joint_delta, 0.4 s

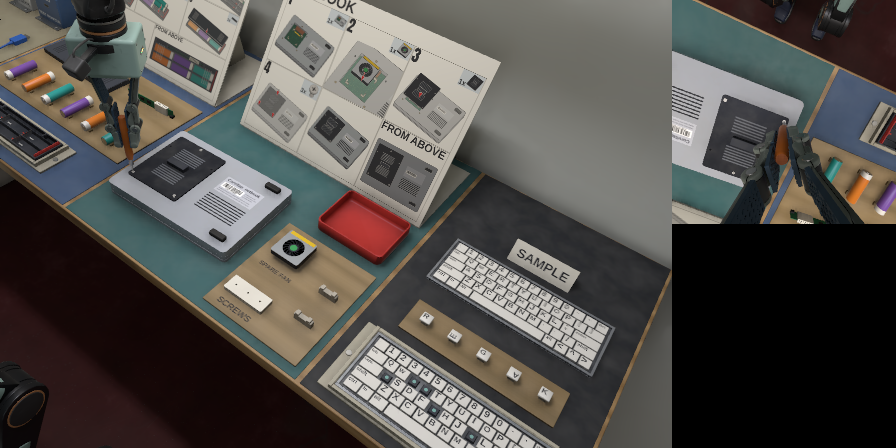R joints -45 36 -41 113 32 45 127, 461 86 109, -2 -3 -100, -63 78 -1, 11. Torso joints 372. Base. Camera 21 -596 739, 59 35 -73, 59 -80 9

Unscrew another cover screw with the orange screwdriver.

R605450641522391437036495 B500500500
